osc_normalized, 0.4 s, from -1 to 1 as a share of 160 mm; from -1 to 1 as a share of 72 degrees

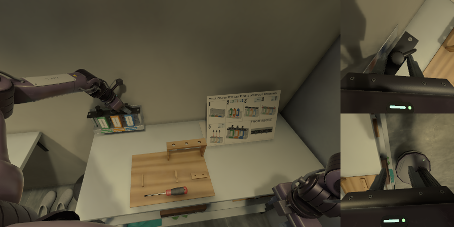R 325 -278 231, 2 -4 -100, -92 -38 0, 50. L 628 410 214, 38 -28 -88, -59 -81 0, 45. Base. Head 16 47. Camera 133 22 807, 65 19 -73, 28 -96 0

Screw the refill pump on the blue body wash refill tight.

[0.002, 0.001, -0.001, 0.000, 0.000, 0.000, 0.09, -0.050, 0.041, 0.121, 0.000, 0.000, 0.000, 0.16, 0.000, 0.000, 0.000, 0.000, 0.000]
